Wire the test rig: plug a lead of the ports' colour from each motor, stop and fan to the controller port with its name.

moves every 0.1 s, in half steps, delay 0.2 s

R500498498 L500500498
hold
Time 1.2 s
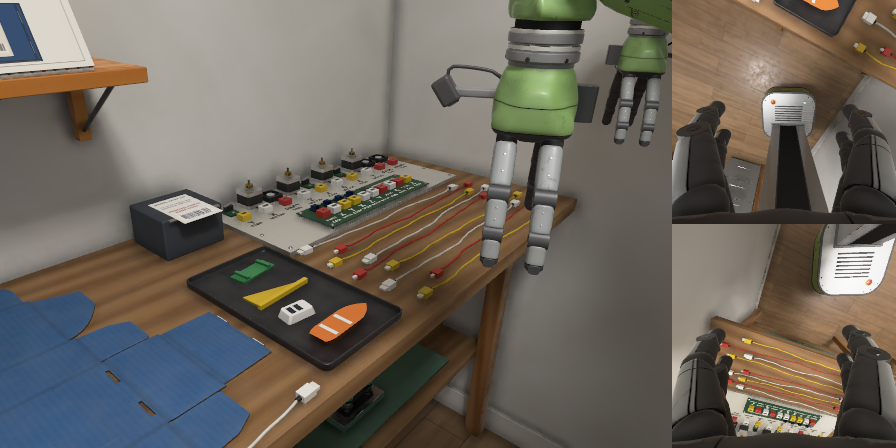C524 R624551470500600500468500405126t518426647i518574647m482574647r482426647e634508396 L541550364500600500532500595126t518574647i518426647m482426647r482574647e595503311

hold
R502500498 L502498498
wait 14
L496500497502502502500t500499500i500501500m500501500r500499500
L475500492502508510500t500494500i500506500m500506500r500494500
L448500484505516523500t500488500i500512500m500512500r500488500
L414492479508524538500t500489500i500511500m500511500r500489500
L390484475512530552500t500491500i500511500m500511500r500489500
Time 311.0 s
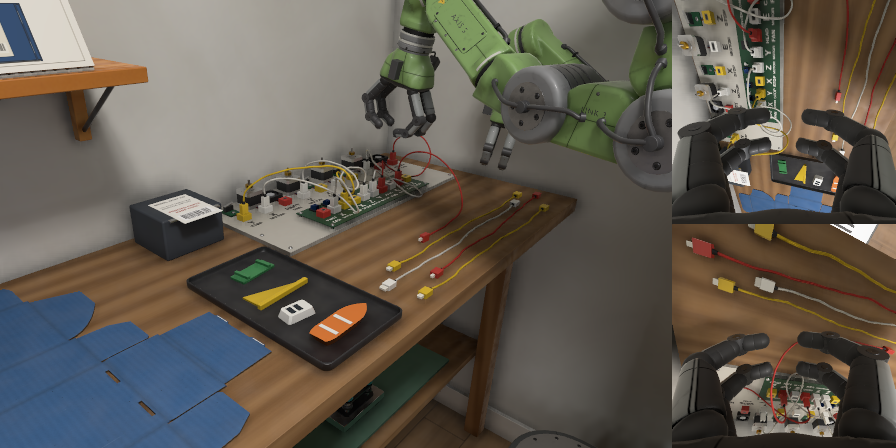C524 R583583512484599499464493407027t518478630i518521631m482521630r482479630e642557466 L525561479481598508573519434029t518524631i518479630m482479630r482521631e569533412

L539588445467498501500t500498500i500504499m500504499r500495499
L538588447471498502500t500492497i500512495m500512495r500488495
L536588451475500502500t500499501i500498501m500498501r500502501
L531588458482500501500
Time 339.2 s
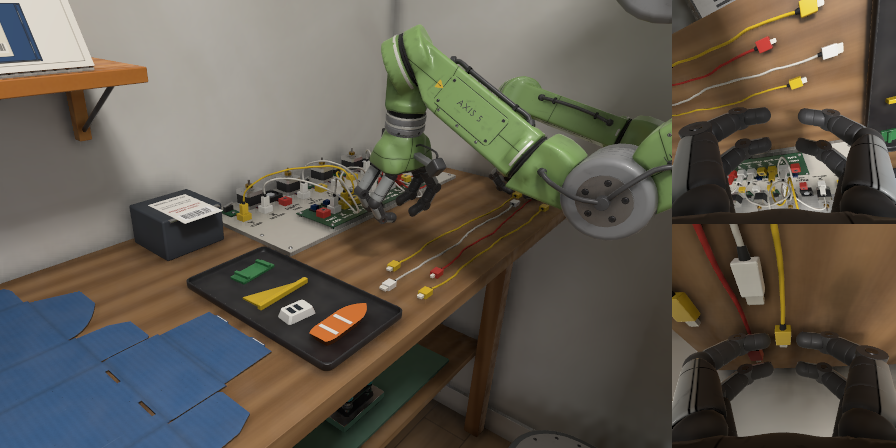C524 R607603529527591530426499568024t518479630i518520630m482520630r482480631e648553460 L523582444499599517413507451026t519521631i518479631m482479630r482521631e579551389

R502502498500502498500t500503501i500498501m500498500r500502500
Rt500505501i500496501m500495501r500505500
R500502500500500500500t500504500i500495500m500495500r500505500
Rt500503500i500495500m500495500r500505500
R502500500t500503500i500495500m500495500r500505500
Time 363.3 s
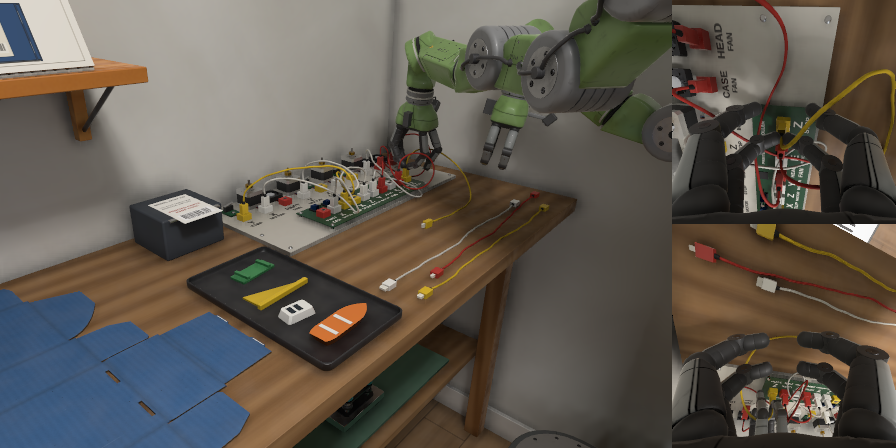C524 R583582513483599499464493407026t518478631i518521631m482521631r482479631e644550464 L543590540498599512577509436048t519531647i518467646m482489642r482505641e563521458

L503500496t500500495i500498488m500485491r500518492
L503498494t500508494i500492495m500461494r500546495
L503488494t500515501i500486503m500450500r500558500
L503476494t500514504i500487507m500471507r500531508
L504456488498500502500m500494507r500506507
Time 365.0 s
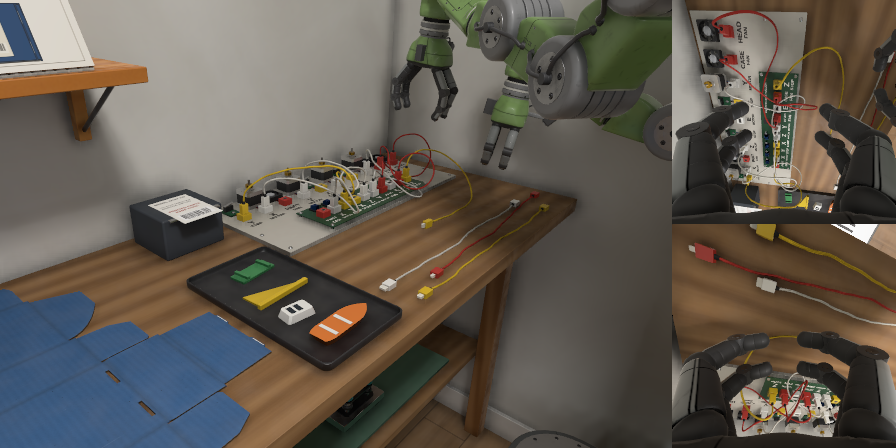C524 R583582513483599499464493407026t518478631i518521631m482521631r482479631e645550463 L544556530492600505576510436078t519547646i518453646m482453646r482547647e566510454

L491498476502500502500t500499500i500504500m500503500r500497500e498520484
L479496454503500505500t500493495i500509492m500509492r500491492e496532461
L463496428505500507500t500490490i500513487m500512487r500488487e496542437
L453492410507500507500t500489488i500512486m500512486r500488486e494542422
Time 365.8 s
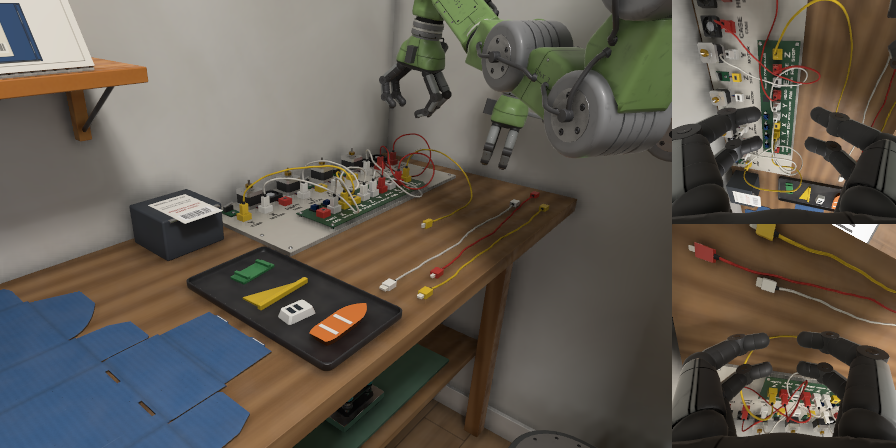C524 R583582513483599499464493407026t518478631i518521631m482521631r482479631e644550464 L533554510485598511575519436043t519531632i518471631m482471631r482529631e565523433

L457508400501500508500t500495500i500505500m500504500r500496500
L466524404497500510500t500493500
L497552427485504506500t500496499i500503498m500504498r500496498
L527576456473506502500t500490496i500512494m500514493r500486493
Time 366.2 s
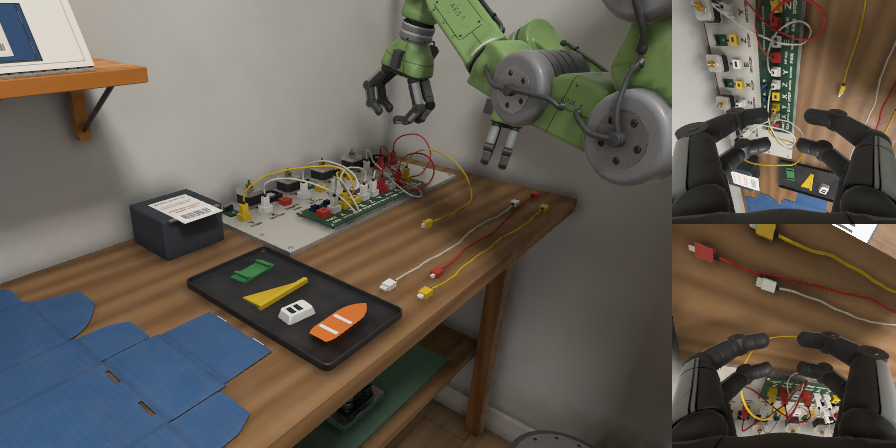C524 R583582513483599499464493407026t518478631i518521631m482521631r482479631e644550464 L523555490479597515573526437031t519525631i518478630m482479631r482521631e567530417

L546590475467506501500t500498500i500500501m500500501r500500501
L553594482465504501500t500496499i500507498m500506498r500494498
L555594484468504499500t500503502i500495503m500493503r500507503
L553592484472504498500
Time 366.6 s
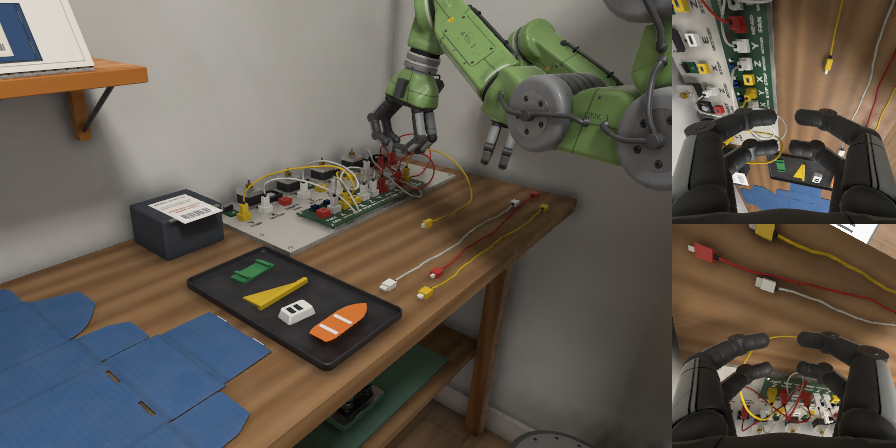C524 R583582513483599499464493407026t518478631i518521631m482521631r482479631e644550464 L528571481477597498570515430018t519518629i518484629m482485628r482515629e571535415

L547590485480504499500
L538582488486504500500i500497501
L524558491
L509530495
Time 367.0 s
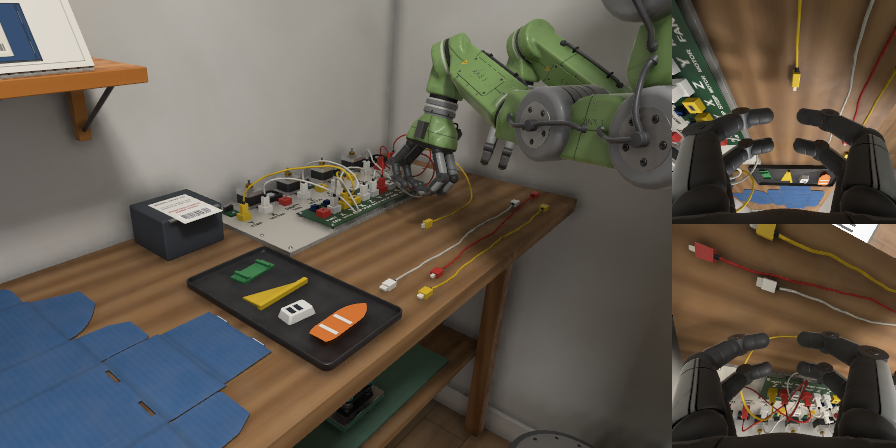C524 R583582513483599499464493407026t518478631i518521631m482521631r482479631e644550464 L539590477477595481568502427023t519520630i518481630m482481630r482519630e574540416

L500510498
hold
hold
hold
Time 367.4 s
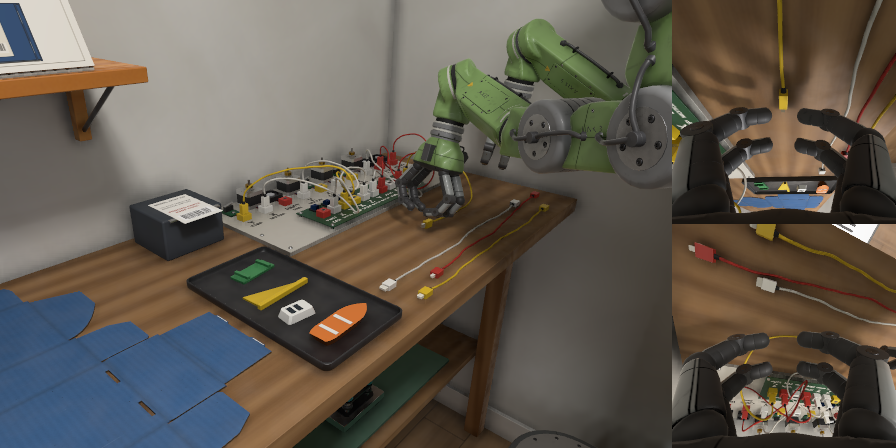C524 R583582513483599499464493407026t518478631i518521631m482521631r482479631e644550464 L540597477477595479568500426025t519520630i518480630m482480630r482520630e574541415

hold
hold
L500500500
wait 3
L499506496
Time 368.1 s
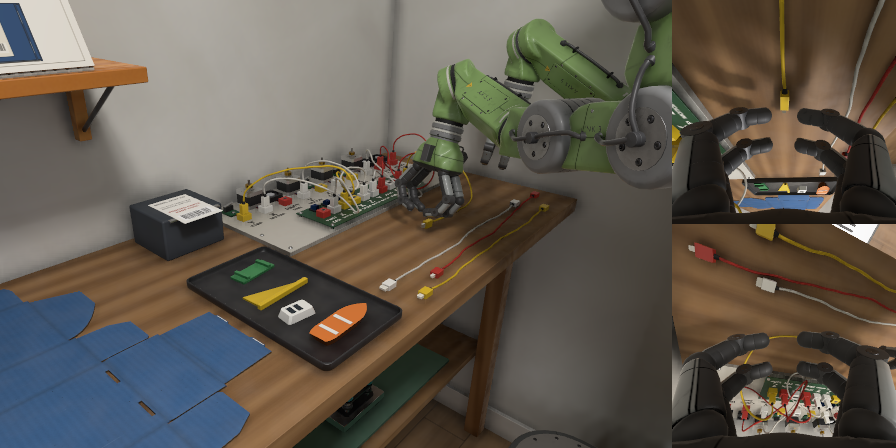C524 R583582513483599499464493407026t518478631i518521631m482521631r482479631e644550464 L540597477477595479568500426025t519520630i518480630m482480630r482520630e574541416

L497514493
L495520493498500500500
L497522495
L498520498
L500516500
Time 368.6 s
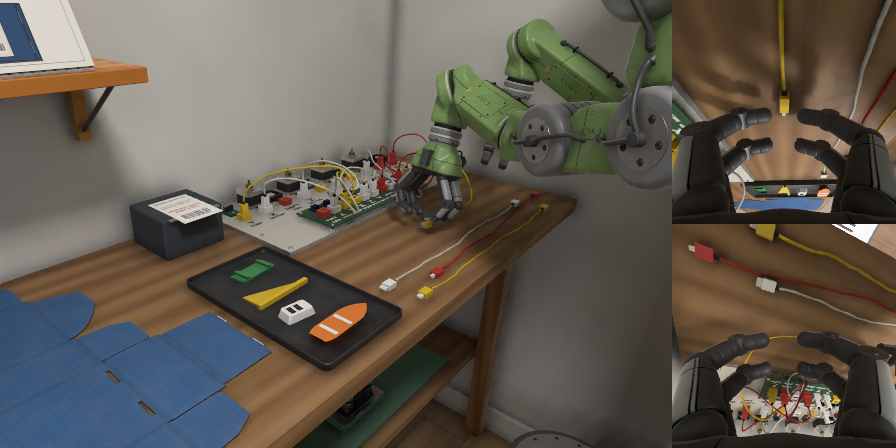C524 R583582513483599499464493407026t518478631i518521631m482521631r482479631e644550464 L540599476477595479568500426025t519520630i518480630m482480630r482520630e574543415

L500512498
L500508498
hold
hold
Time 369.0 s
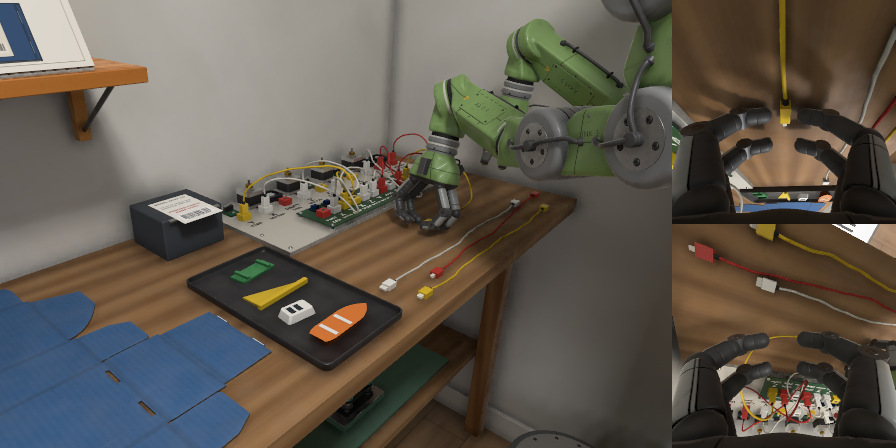C524 R583582513483599499464493407026t518478631i518521631m482521631r482479631e644550464 L539603476477595478568499426024t519520630i518480630m482480630r482520630e574544415

hold
Lt500494500i500504500m500504500r500495500
hold
L502500498i500504500m500504500r500495500
Lt500497501i500504501m500504501r500495501
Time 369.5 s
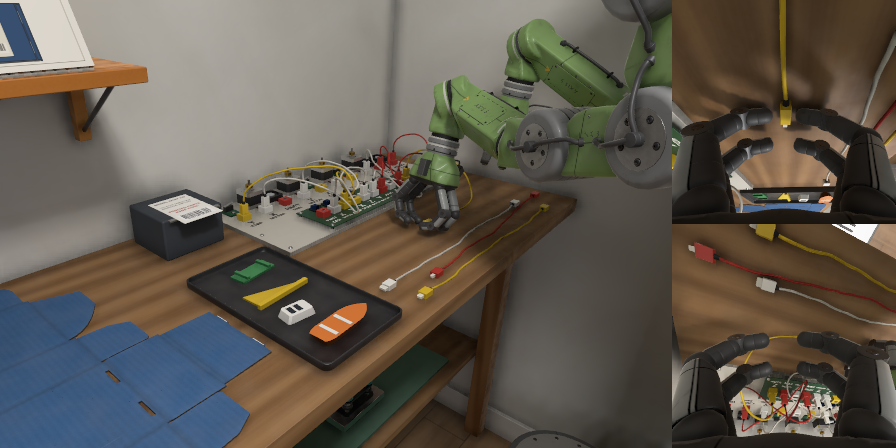C524 R583583513483599499464493407026t518478631i518521631m482521631r482479631e644550464 L539604476477595479568500426017t519516630i518483630m482483630r482517630e574544415

Li500504501m500504501r500495501
Lt500498500i500504501m500505500r500495500
Lt500497500i500505500m500505499r500494499
Lt500497500i500505500m500505499r500494499
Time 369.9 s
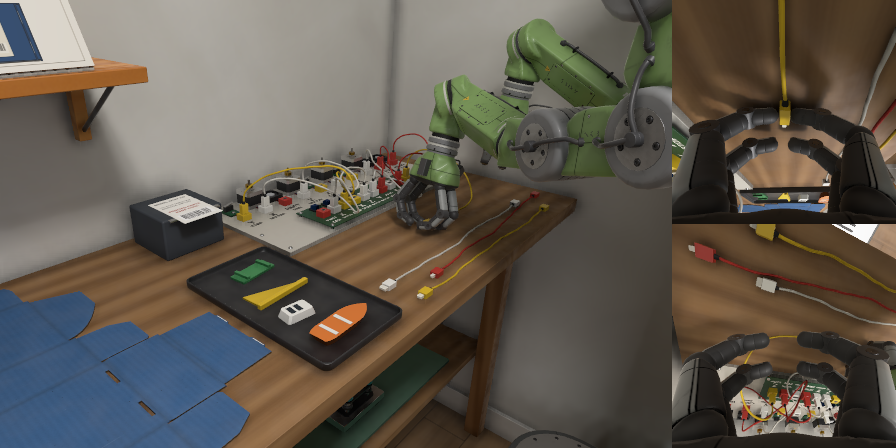C524 R583582513483599499464493407026t518478631i518521631m482521631r482479631e644550464 L539603476477595479568500426010t519513631i518487630m482487631r482511631e574544415

Lt500501500i500499500m500505500r500495500
Lt500502500i500499500m500505500
Lt500500499i500501500m500500499r500499500
Lt500496499i500506498m500504497r500496497
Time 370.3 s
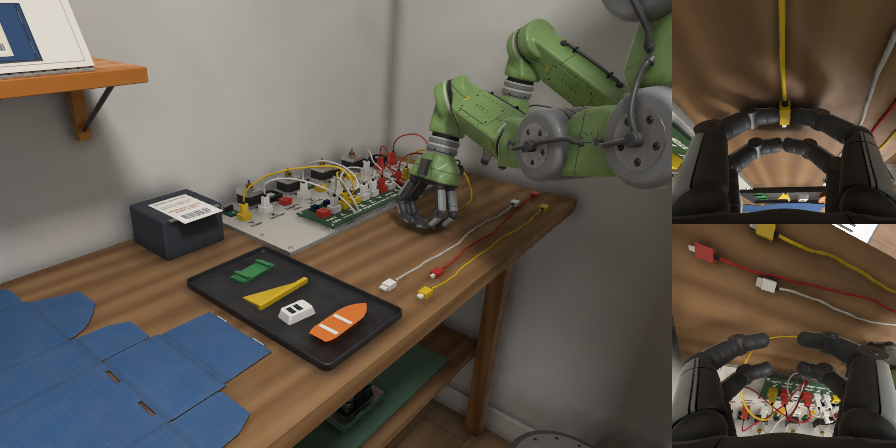C524 R583582513483599499464493407026t518478631i518521631m482521631r482479631e644550464 L539603476477595479568500426008t519512630i518488631m482492631r482506631e574544415

Lt500493497i500510496m500508495r500491494
Lt500492496i500512494m500510494r500489493
hold
Lm500510494
Lt500495498i500508496m500507496r500493496
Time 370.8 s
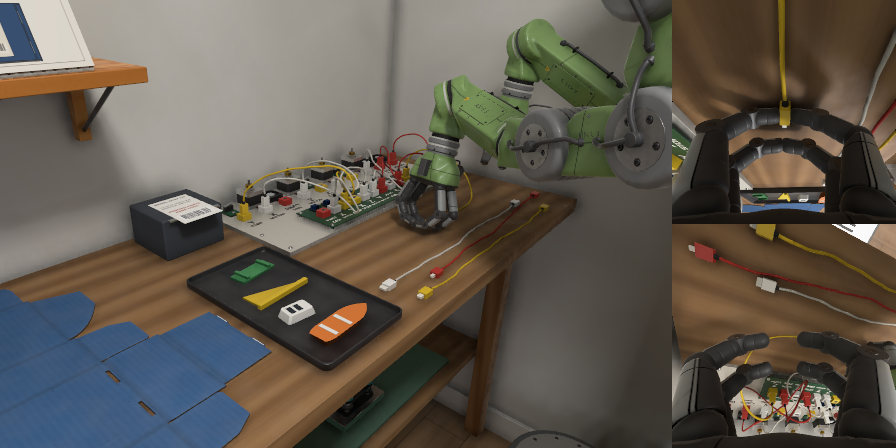C524 R583582513483599499464493407026t518478631i518521631m482521631r482479631e644550464 L539604476477595479568499426005t519511630i518490630m482493630r482505630e574544415

Lt500497499i500505498m500504498r500496498
hold
Rt501502506i500492503m500492503r500508503
Lt500496498i500507497m500505497r500494497
Ri500492503m500492503r500508503 Lt500495498i500508496m500507497r500493496
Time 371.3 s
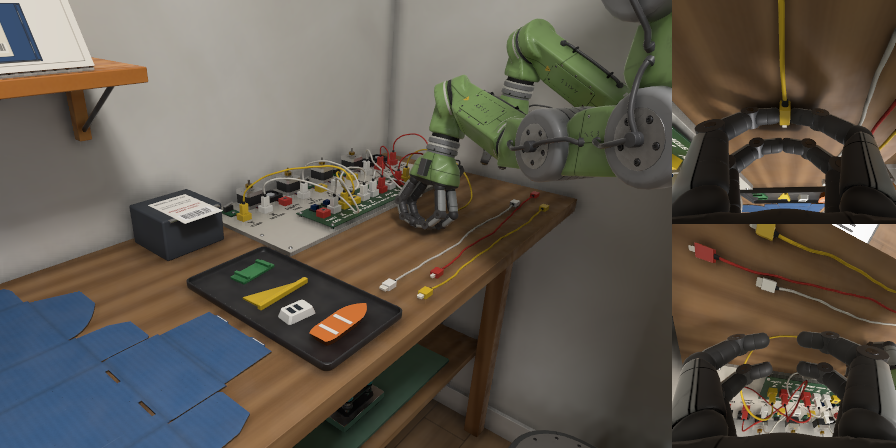C524 R583582513483599499464493407026t518478632i518521631m482521631r482479631e644550464 L539603476477595479568500426006t519511630i518490630m482493630r482505630e574544415

Rt500500502i500495503m500493502r500509502 Lt500494497i500509495m500508496r500492495
Rt500499502i500498504m500496504r500507503 Li500510494m500509495r500491494
Ri500501504m500499504r500504503 Lt500493496i500511494
Rt500499501i500503504m500502504r500500504 Lt500496498i500507497m500506497r500494497
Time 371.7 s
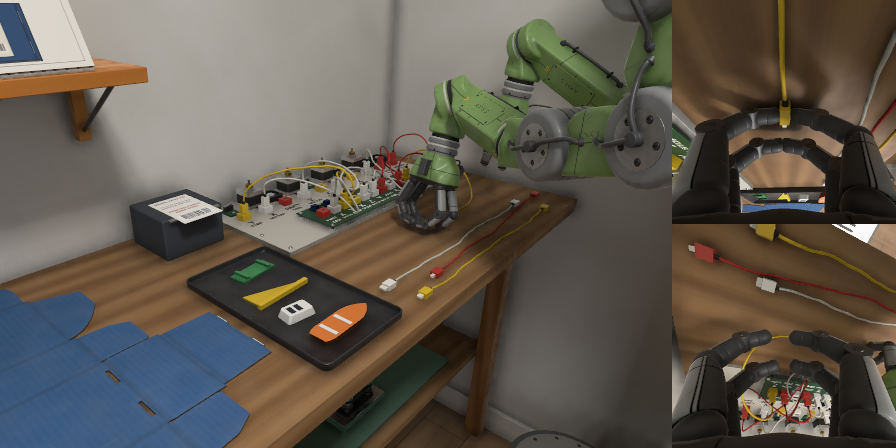C524 R583582513483599499464493407016t519480638i518512636m482512635r482489635e644550464 L539603476477595479568499426005t519511630i518490630m482493630r482505630e574544415

Rt500499502i500504505m500504505r500497505 Lt500497499i500506498m500504498r500496498
Ri500504505m500504505r500496505 Li500506497r500495497
Rt500499501i500505504m500505504r500495504
Rt500496503i500506504m500506504r500494504 Lt500496498i500508496m500506497r500494496
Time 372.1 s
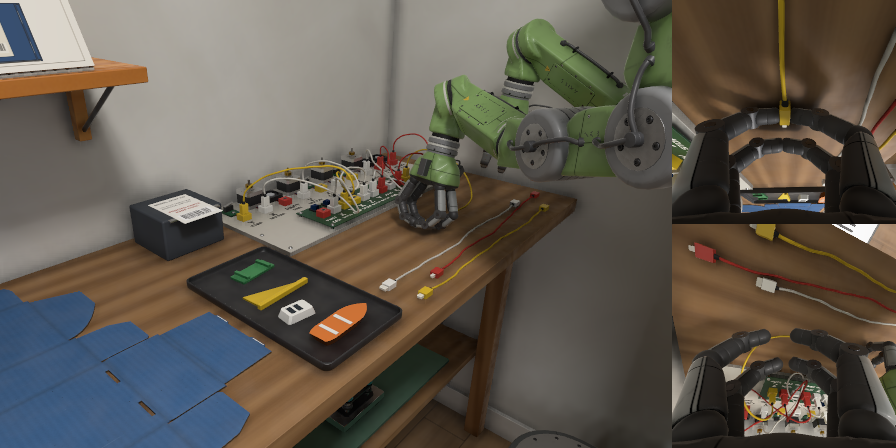C524 R583582513483599499464493407021t519478640i518516642m482514641r482489641e644550464 L539603476477595479568500426005t519511630i518490630m482493630r482505630e574544415

Rt500491506r500495504 Lt500495497m500507496r500493495
Rt500492505m500503502 Lt500494497i500510495m500508495r500492495
R497496495496506499500r500499501 L500494498t500493496i500511494m500510494r500490494
R491490493492514501500 L500484498i500512493
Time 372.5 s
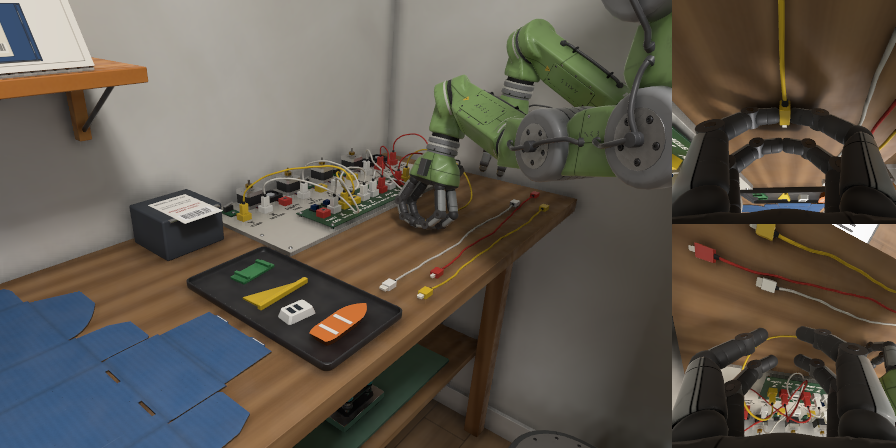C524 R583582513483599499464493407034t519472645i518522646m482521646r482482646e644550464 L539603476477595479568499426005t519511630i518490630m482493630r482505630e574544415

R484482487487528504500 L500460498505500497500t500495498i500508496m500507497r500493496
R478476483481540505500 L500430500513498494500t500497499i500506498m500504498r500496498
R475472478477548505500e491478509 L500408502522498487500i500506497r500495497e497478477
R473470478477550505500e488486510 L500398502531498482500t500495497i500508496m500506497r500494496e494490475
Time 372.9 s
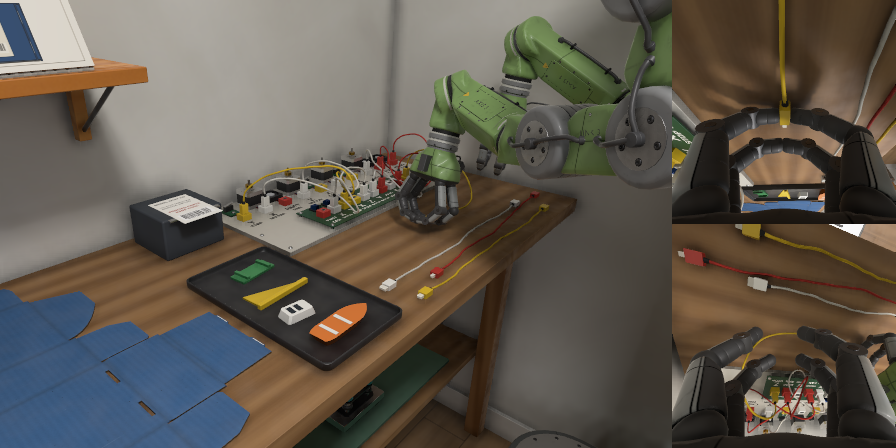C524 R580580511481598495451486414037t519469647i518523646m482521646r482482647e643546465 L539598477479596481568500427005t519511630i518490631m482493630r482505630e574541414

R471470479477550507500e490496511 L499408506538498477500i500509495m500507496r500493496e492506472
R471470479475550506500 L498434510542498474500t500494496i500510494m500508495r500492495e492516471
R473472480475550506500 L500462514547498473500t499493496i500511494m500509495r500491494
R473472478475550506500 L502482516549498471500i500512493m500510494r500490493
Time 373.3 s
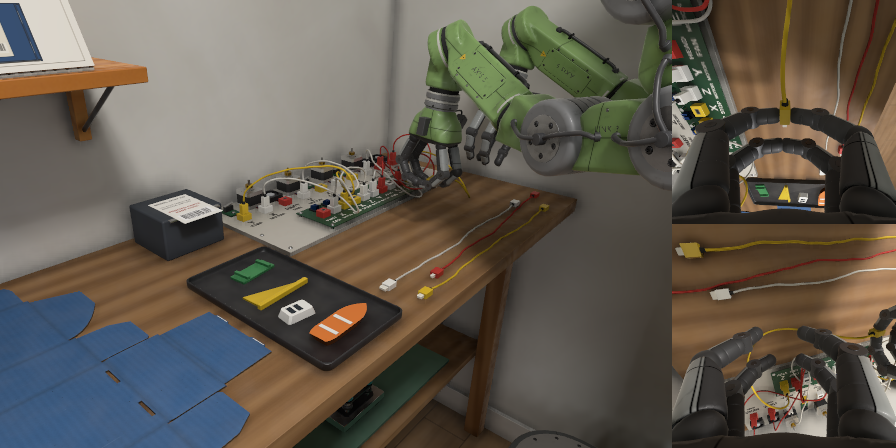C524 R574574507474596486425471441037t519469647i518523646m482521646r482482647e641543466 L540579479492600505569509429005t519511631i518490631m482493630r482505630e572542407

R473472478475550506500 L502498516549498471500
R473470478477548505500 L501506518549498473500i500511494m500509495r500491494
R473470480477550505500 L501514520549498473500t501494497i500509495m500508496r500492495
R473472478475550506500 L503520521549498471500t501493496i500511494m500509495r500491494
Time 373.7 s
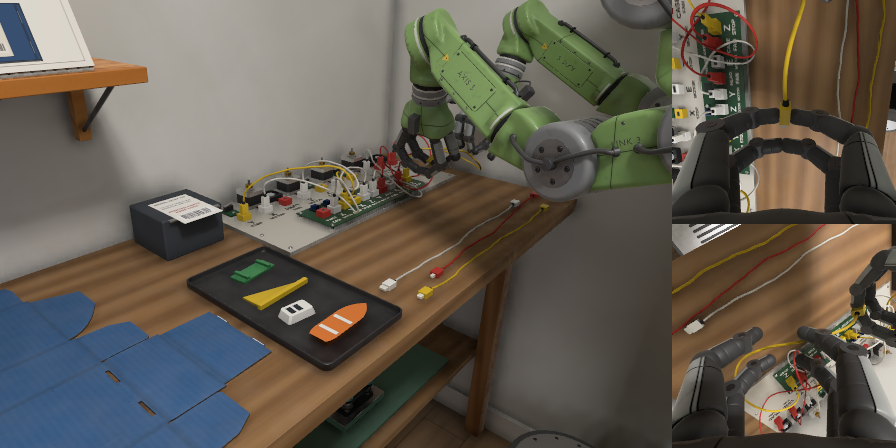C524 R568568502464591480411460477037t519469647i518523646m482521646r482482647e641542466 L540576483512592538573518434005t518511630i518490631m482493630r482505630e573548399

R475472478475550506500 L503526521549498471500i500512493m500510494r500490494
R475472478475550506500 L503530523551496473500
R471474477477550507500 L503528521544496476500
R467480475477550507500 L504522517535498481500
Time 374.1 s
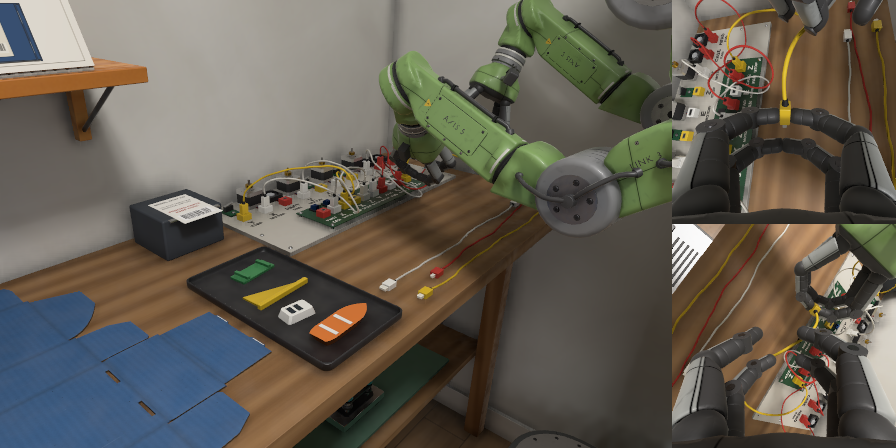C524 R562562498453586480412456518037t519469647i518523646m482521646r482482647e643542465 L541580489528569567578523443005t519511630i518490631m482493630r482505630e576556393

R465492474481540505500 L502514510522498487500t499494496i500510494m500509495r500491494
R467510477488524502500 L502508502511498494500t499494497i500509495m500507496r500492495
R474520482494512501500 Lt500497498i500505497m500504498r500496498
R482520487 L502500498
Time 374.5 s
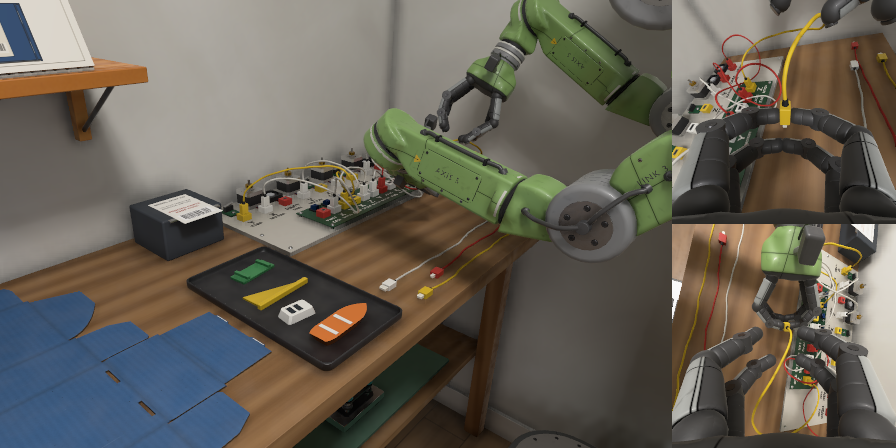C524 R554559493444581483424459551037t519469647i518523646m482521646r482482647e644543463 L542583493534549580583525450005t518511630i518490631m482493630r482505630e577560391

R489512492500500502500
hold
hold
hold
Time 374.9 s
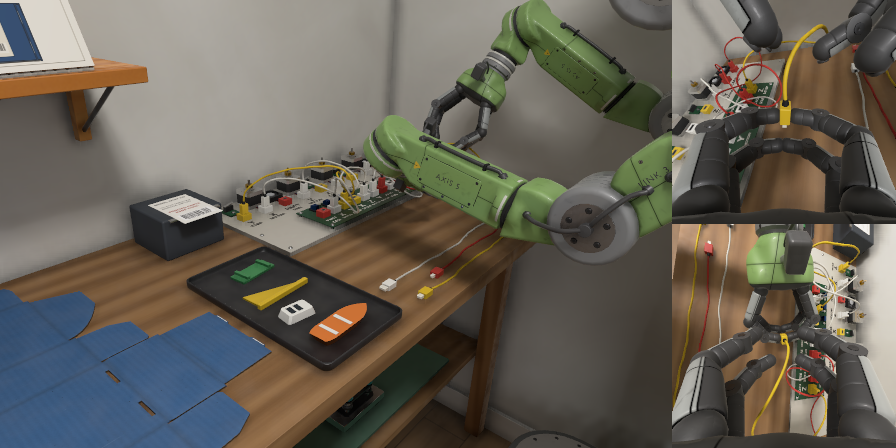C524 R550563491444581484426460554037t519469647i518523646m482521646r482482647e644545463 L542583493534548581583526450006t519511630i518490631m482493630r482505630e578560391

hold
R498506498500498502500 Le500486500
R493516495500494502500
R487524494501490504500
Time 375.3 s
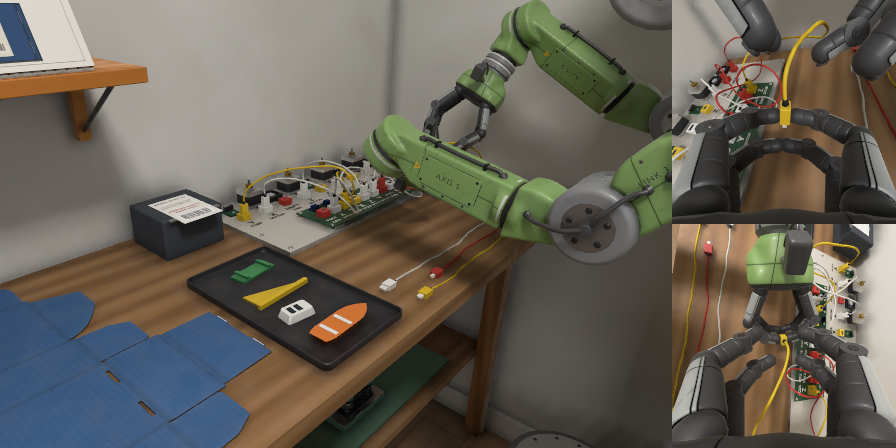C524 R550563491443581483426459554037t519469647i518523646m482521646r482482647e644545463 L542583493534548581583525450006t519511630i518490631m482493630r482505630e578559391

R483530491501490504500
R483524491499492504500
R485520490
R489516490
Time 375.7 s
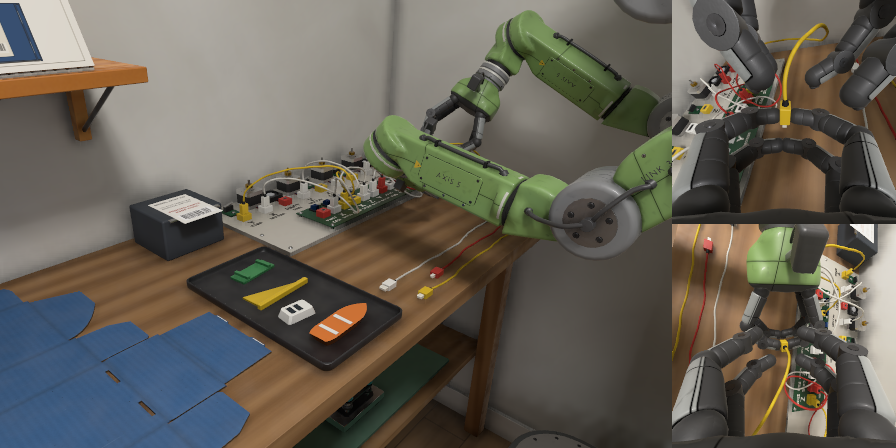C524 R547568490443580480424457549037t519469647i518523646m482521646r482482647e643547464 L542583493534548581583525450006t519511630i518490631m482493630r482505630e578558391

R493510493
R497504495
Lt500496498i500506497r500495497
Li500508496m500506497r500494496
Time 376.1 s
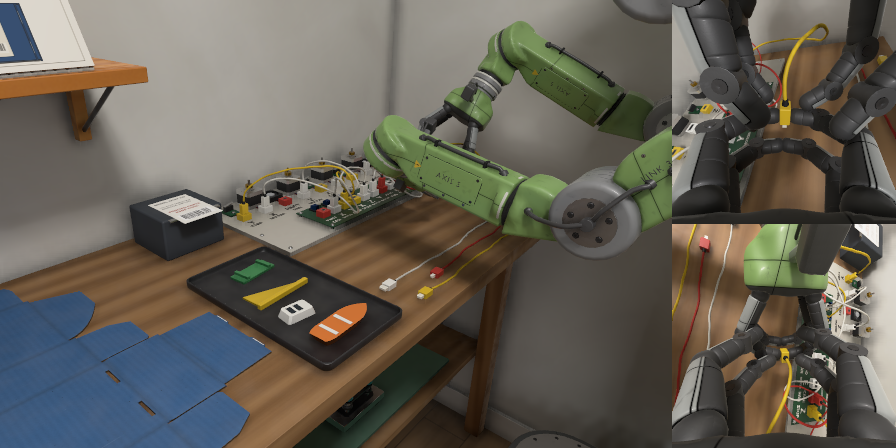C524 R545571488443579479423457548037t519469646i518523646m482521646r482482646e643548464 L542584492534548581583525450006t519511630i518490631m482493630r482505630e578558391

Lt500495497i500509495m500507496r500493495
Rm500490500r500509500e500514500 Lt500494497i500510494m500509495r500491494
Rm500481493r500519492 Lt500493497i500511494r500490494
Rm500481492r500519491 Lt500493496i500512493m500510494
Rm500482491r500515491
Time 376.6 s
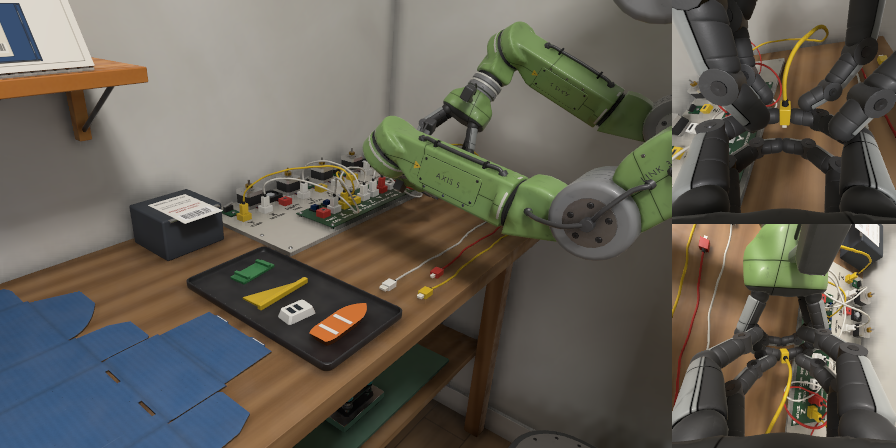C524 R545571488443579479423457548037t519470646i518523646m482516646r482486646e642549464 L542584492534548581583526450005t519511630i518490630m482493630r482505630e578558391

Rm500482490r500518489
hold
hold
hold
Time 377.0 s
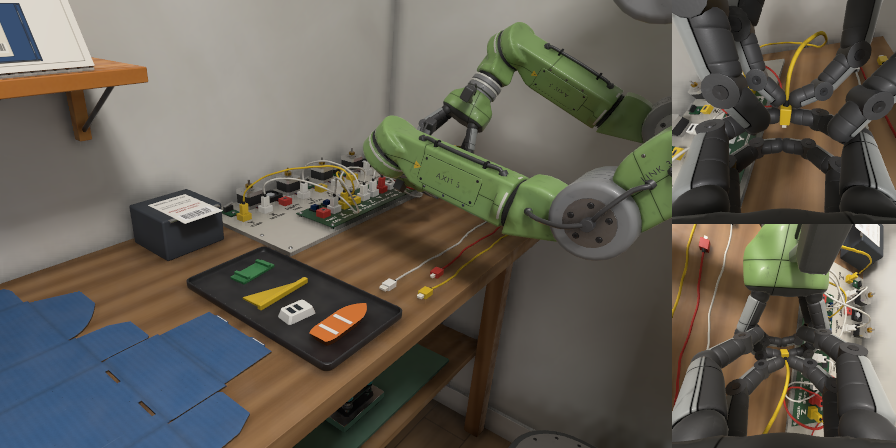C524 R544572488443579479423457548036t519470646i518523646m482510644r482493642e642549464 L542583492534548581583526450005t519511630i518490630m482493630r482505630e578558391

hold
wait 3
Lt500493496i500511494
Lt500497499i500505498m500504498r500496498
Lt500501500i500501500m500500501r500500501
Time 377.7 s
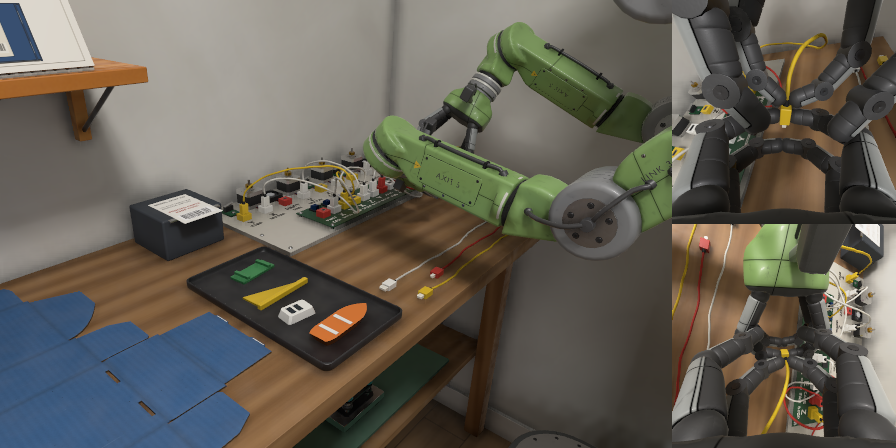C524 R544572488443579479423458548036t519470646i518523646m482510644r482493642e642549464 L542583492534548581583526450005t519511630i518490630m482493630r482505630e578558391

Li500499500m500499500r500501500
Lt500502499i500498499m500498499r500502499
Lt500502499i500498499m500498499r500502499
Lt500504500i500497500m500496500r500504500
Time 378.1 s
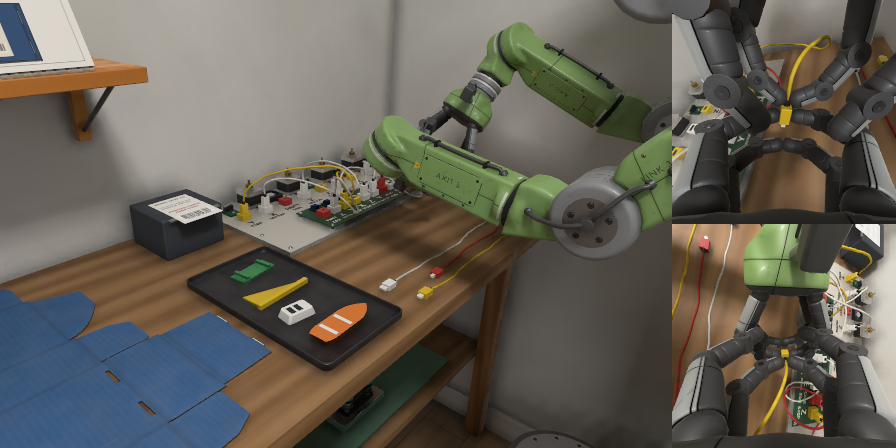C524 R544572488443579479423458548036t519470646i518523646m482510643r482493642e642549464 L542583492534548581583526450008t519512631i518488631m482492630r482506631e578558391

Lt500510501i500490500m500489501r500513501
Lt500512501i500490500m500489500r500513500
Lt500507500i500495500m500492500r500510500
Lt500499499
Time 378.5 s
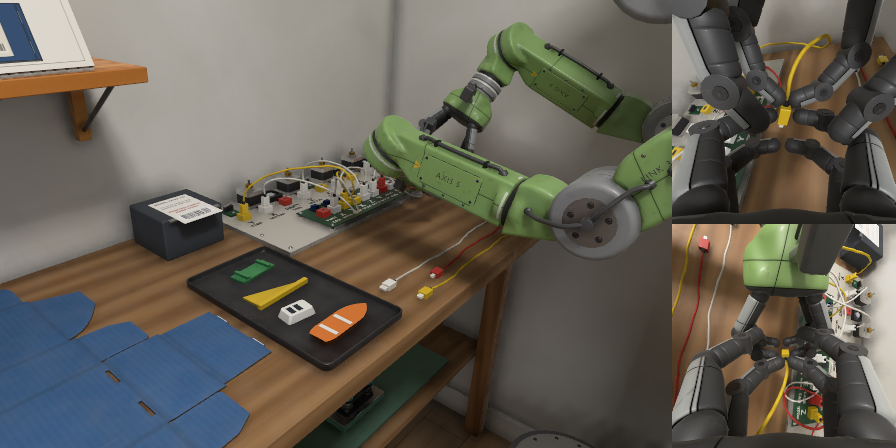C524 R544572488443579479424457548037t519469647i518523646m482510643r482494642e642549464 L542583493534548581583526450023t519520631i518482631m482485630r482514631e578558391

hold
Lt500497500
hold
hold
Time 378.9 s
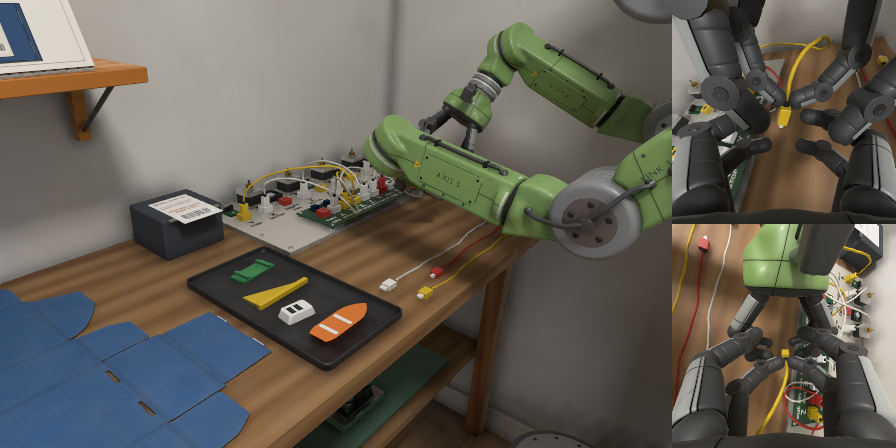C524 R544572488443579479424457548037t519469647i518523646m482510643r482494642e642549464 L542583493534548581583525450027t519522630i518479631m482479630r482521630e578558391

L498492490
L491486476
L491480456497506504500
L494480436493516507500
R493496505 L501490429488528512500
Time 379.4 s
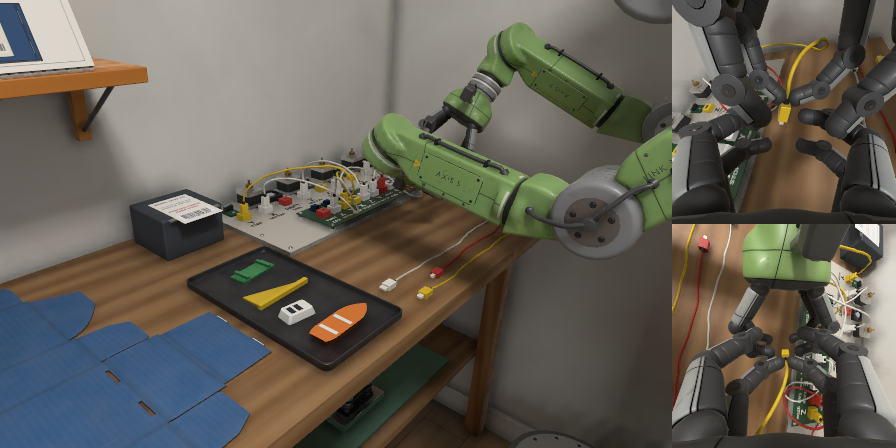C524 R544572488443579479424457548037t519469647i518523646m482510643r482494642e642549464 L540582489534548580583526450027t519521631i518479631m482479630r482521630e578557390

R483496518501502496500e475500516 L511506431481540515500
R467486529501506494500e449496527 L520520436477546519500
R454480539502506490500e438482537 L522524439477548521500e487486508
R446476546502508488500 L517524440476548523500
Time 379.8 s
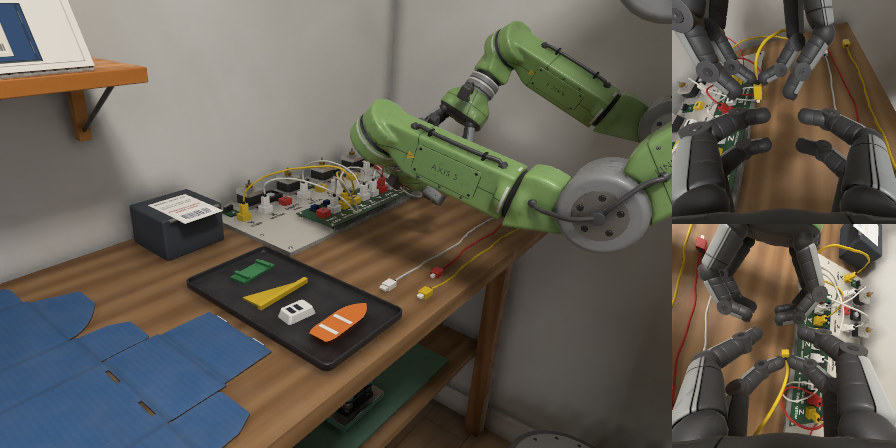C524 R542571491444580479423458549037t519469647i518523646m482510643r482494642e637548467 L541581475545560567567527431026t519521631i518479631m482479630r482521631e576553391

R448476547500508488500 L509520443478548523500
R450480549500508488500 L498516445482548526500
R453484554500508488500 L487512450486550526500
R459492558502510488500 L476508456488550528500
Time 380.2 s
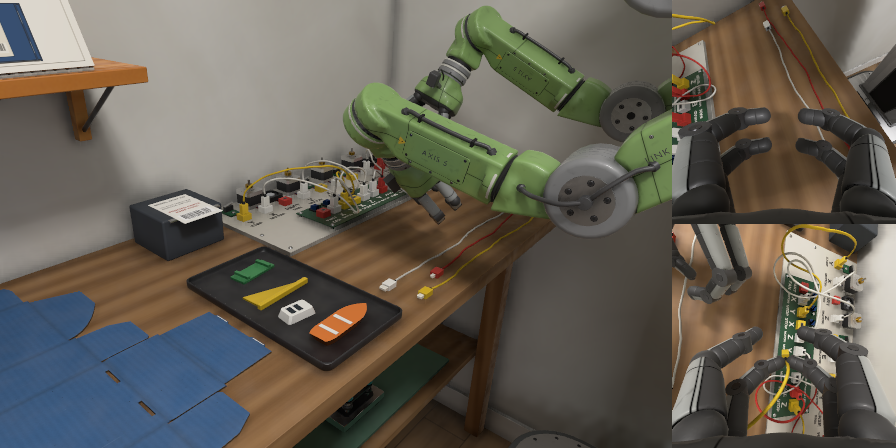C524 R531567501450585482422466553037t519469647i518523646m482510643r482494642e622541476 L544587462551576540536524410026t519521631i518479631m482479630r482521631e574550393

R462498561502512486500 L468506461489548531500
R464504563500512484500 L461504466493548531500
R466506566500510484500 L458502469497548530500
R468508566500510484500 L462498470499546530500
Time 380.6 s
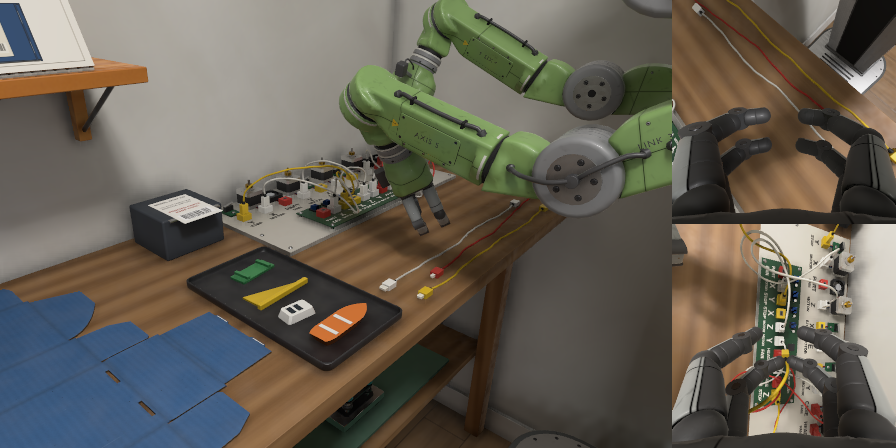C524 R522566513458589485423474558037t519469647i518523646m482510643r482494642e609534485 L538589452544588517498520402026t519521631i518479631m482479630r482521631e571545396

R468508566502512486500 L472496469501546531500
R468510566502512486500 L480492475505546531500
R468514564502510484500 L481488481508546529500
R473526555502508486500 L481484491510546528500
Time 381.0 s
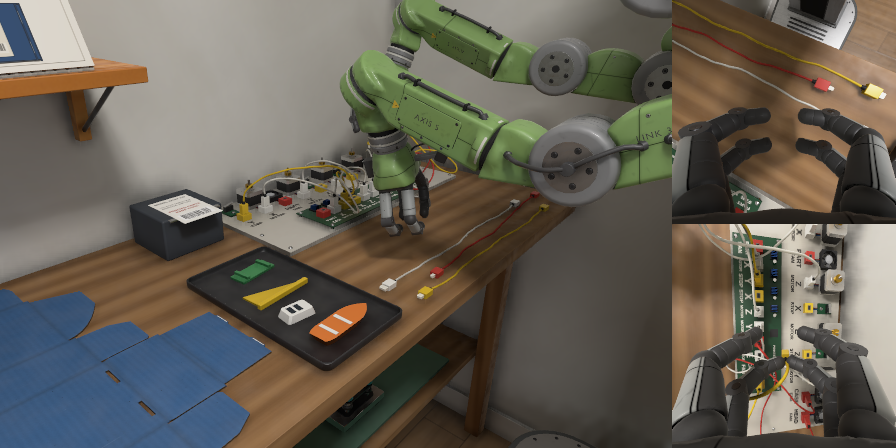C524 R515568527468594487425483564037t519469647i518523646m482510643r482494642e596525495 L530589446528596506461517409026t519521631i518479631m482479630r482521631e572545395

R480544541502508490500 L478482499512546526500e509518493
R490558525e482500513 L477480505516546527500e509518493
R499560508 L479480507516546525500
R502546500e502514498 L490482500515540522500e512518490
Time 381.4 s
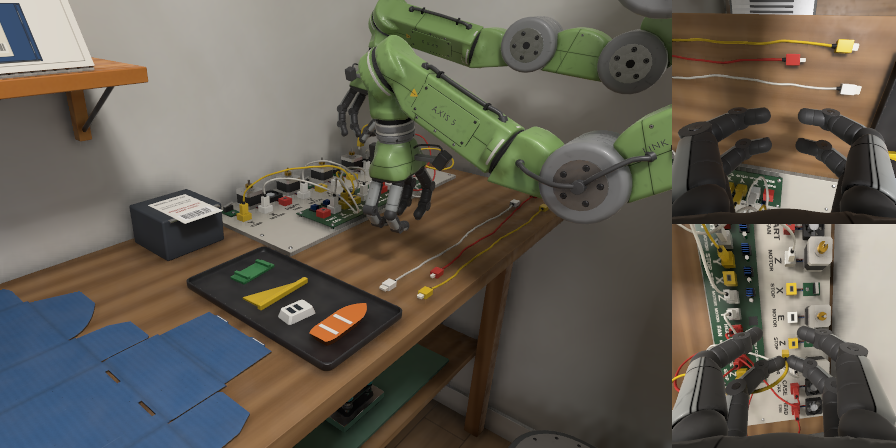C524 R510573537476596488427490568037t519469647i518523646m482510643r482494642e589519501 L525586445512599507434513426026t519521631i518479631m482479630r482521631e574548393

R502528498e500504500 L503486490509532518500e521508481
R502512498e500496500 L510492487506518511500e519504485
L507496493503508505500
hold
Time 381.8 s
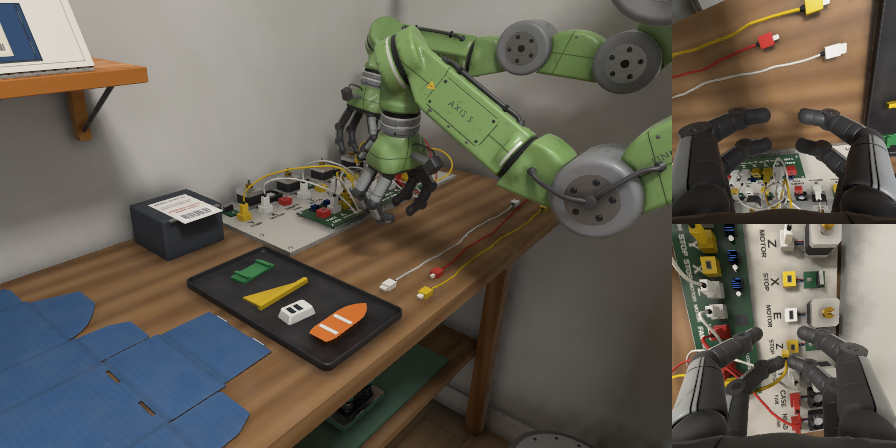C524 R509583538476597489428490568037t519469647i518523646m482510643r482494642e588520501 L522582444499599516413507451026t519521631i518479631m482479630r482521631e579552390

hold
hold
hold
hold
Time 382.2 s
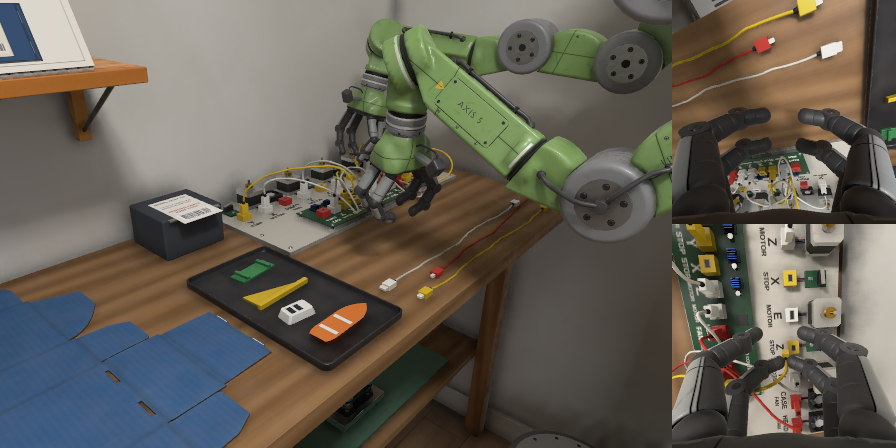C524 R509584538476596489428490568037t519469647i518523646m482510643r482494642e588520501 L523582444498599517413507452026t519521631i518479631m482479630r482521631e579552389

R504498499
hold
hold
R495504505496498499500
R488508510494496499500
